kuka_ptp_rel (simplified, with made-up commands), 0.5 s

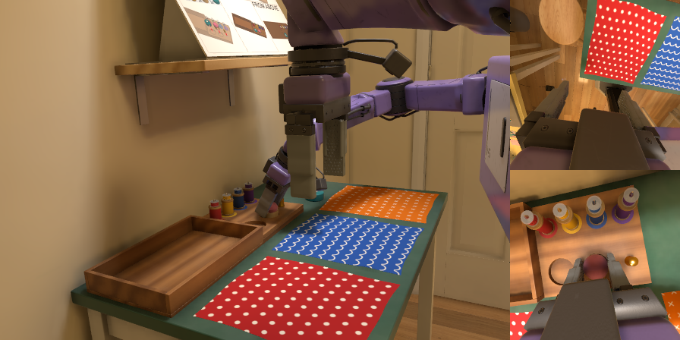R joints 87 43 83 107 -97 -90 107, 572 -153 39, 49 -9 -87, -16 -99 1, 45. L joints 157 66 49 128 -20 -116 83, 360 250 232, 0 0 -100, -16 -99 0, 94. Torso joints 646. Base. Camera 252 758 373, 34 -91 -24, -94 -34 -5

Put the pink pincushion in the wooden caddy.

R: PTP_REL {A1 0.07, A2 -0.03, A3 -0.03, A4 -0.04, A5 0.08, A6 -0.02, A7 -0.02}
R: GRIP(56.9)
